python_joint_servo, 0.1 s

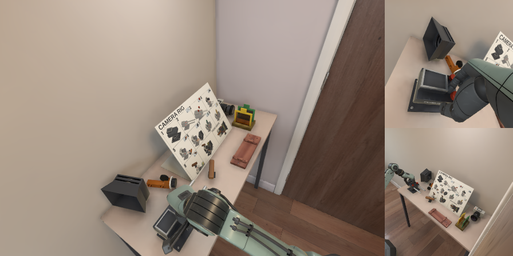R joints -41 26 98 -21 -93 31, 591 366 110, 0 0 -100, 100 6 0, 14, tips 20 34 148, 20 81 150, 8 53 79, -13 51 70. Torso joints 615. Base. Camera 310 420 704, 71 -31 -63, -47 -88 -10
arm.servo_j([-0.716, 0.452, 1.711, -0.375, -1.619, 0.533])
arm.gripper.move(0.014)
arm.move_thumb(0.020, 0.034, 0.148)
arm.move_index(0.020, 0.081, 0.150)
arm.move_middle(0.008, 0.053, 0.079)
arm.move_ring(-0.013, 0.051, 0.070)
torso.move(0.615)
base.move(0.000, 0.000, 0.000)

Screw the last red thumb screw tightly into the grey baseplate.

arm.servo_j([-0.687, 0.442, 1.727, -0.297, -1.586, 0.418])
arm.move_index(0.020, 0.079, 0.150)
arm.move_middle(0.008, 0.053, 0.083)
arm.move_ring(-0.013, 0.049, 0.073)
